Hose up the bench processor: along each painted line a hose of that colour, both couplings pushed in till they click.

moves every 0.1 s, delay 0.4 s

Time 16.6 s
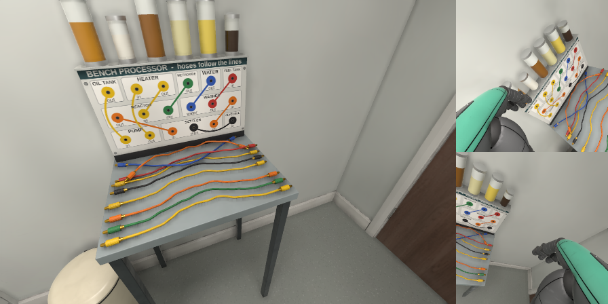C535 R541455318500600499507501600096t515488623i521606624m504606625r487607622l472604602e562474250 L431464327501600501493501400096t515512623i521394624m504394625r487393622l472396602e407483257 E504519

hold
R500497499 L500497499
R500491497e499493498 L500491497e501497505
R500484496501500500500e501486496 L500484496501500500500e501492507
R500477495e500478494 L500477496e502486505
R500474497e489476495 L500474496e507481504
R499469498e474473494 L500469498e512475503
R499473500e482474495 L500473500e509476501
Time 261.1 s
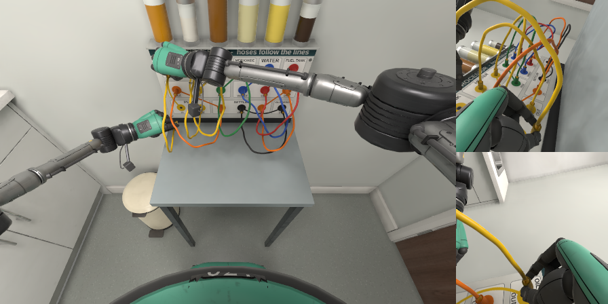C554 R454578380470564571409457501004t514531624i516555625m507545563r490543556l478542551e559544302 L449624375541563566418557496000t513464624i516441626m506455562r490457556l478458551e397570272 E500550

R499502504 L502495512
R500501503
L501499503
R500499500 L500500500
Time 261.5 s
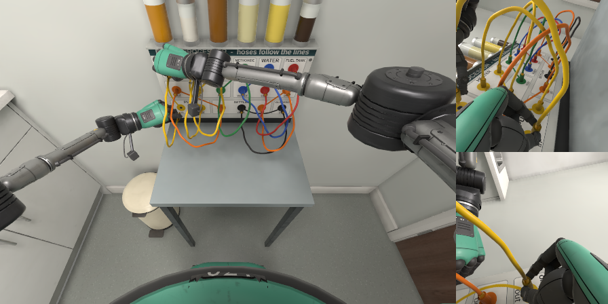C554 R453580383471564571410457501004t514531624i516555625m507545563r490543556l478542551e556544302 L452620381541562567418557497000t513464624i516441626m506455562r490457556l478458551e401569276 E500550

hold
hold
hold
hold
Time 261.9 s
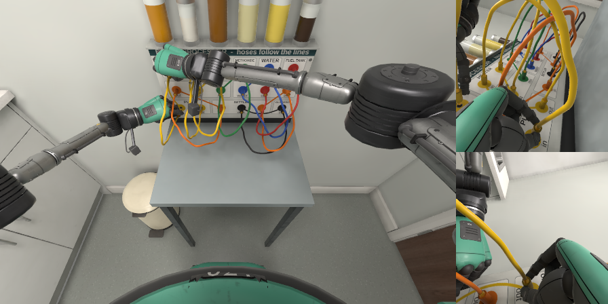C554 R453580384471564571409457501004t514531624i516555625m507545563r490543556l478542551e555543302 L452620384541562567418557497000t511463624i520442626m506455562r490457556l478458551e403569278 E500550

hold
R500500500499500500500t501508498i501492497 L500500500500497500500
L500500500500494500500
L501499499500493500500
L501499499500493500500
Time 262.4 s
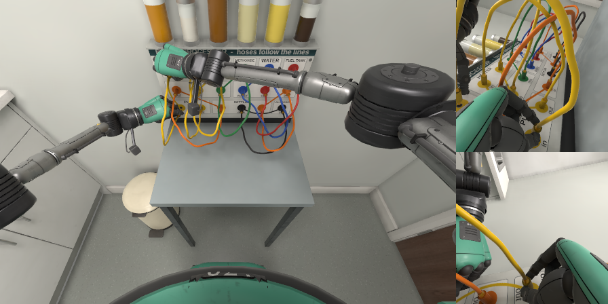C554 R453580384471564571410457501004t514531624i516555625m507545563r490543556l478542551e555543302 L452620384541562567418557496000t511463624i520442626m506455562r490457556l478458551e403569278 E500550

R499499500 L501500500500493501500
L500500500500493501500
L501499500500495500500
hold
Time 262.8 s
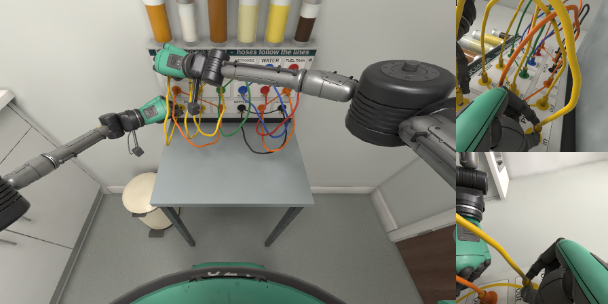C554 R453580384471564571409458502004t514530624i516554625m507545563r490543556l478542551e555542302 L452620384535562570419558490000t511463624i520442626m506455562r490457556l478458551e400570275 E500550

L501499500
hold
hold
hold
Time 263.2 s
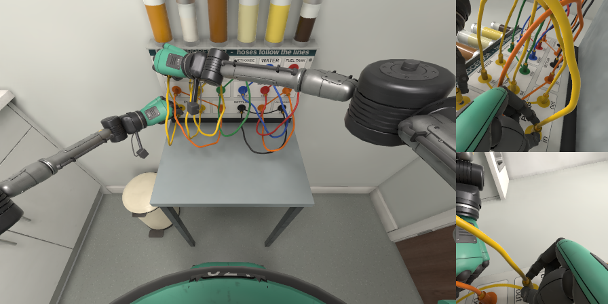C554 R453580384471564571409458502004t514530624i516554625m507545563r490543556l478542551e555542302 L452620384530562572420557484000t511463624i520442626m506455562r490457556l478458551e399571273 E500550

hold
R501500500500502500500 L500499500500497501500
L500499501499494501500
R501500502499502500500 L501499502499495500500
R500499504 L500499504
R500500505 L501500505
R500500505 L500500505
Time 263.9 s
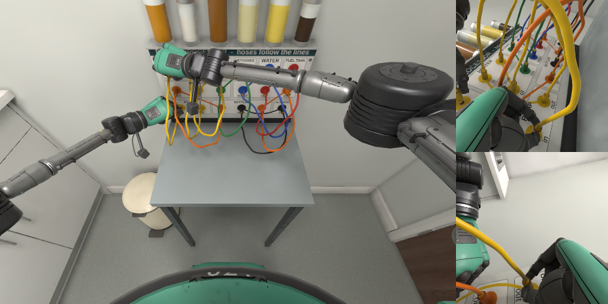C554 R453580384472565571410458503004t514530624i516554625m507545563r490543556l478542551e555544302 L452620384527563573420557481000t511463624i520442626m506455562r490457556l478458551e398571272 E500550

L501500503
hold
Rt502511497i501491497
Rt502509498i501493498
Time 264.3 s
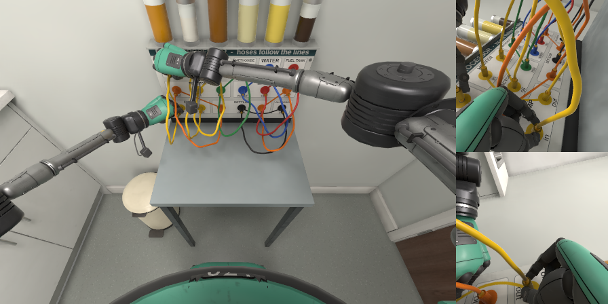C554 R453580386473565571410458504004t514530624i516554625m507545563r490543556l478542551e554542302 L452620386526563573421557479000t511463624i520442626m506455562r490457556l478458551e399571273 E500550

hold
hold
R500500503t502511497i502490496 L501500503t506479492i500523490m500500501
R501500505 L501500505t506478491i500524489
